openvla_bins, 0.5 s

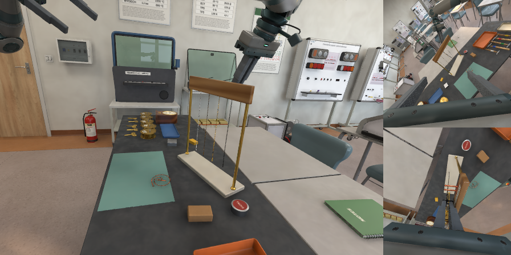R 145 -137 616, -32 70 64, -82 13 -55, 9. L -364 -346 598, 77 59 26, -29 68 -68, 128. Camera 424, 7 -94 -33

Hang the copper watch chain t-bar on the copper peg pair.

121 87 111 124 124 123 19 128 128 128 128 128 128 255
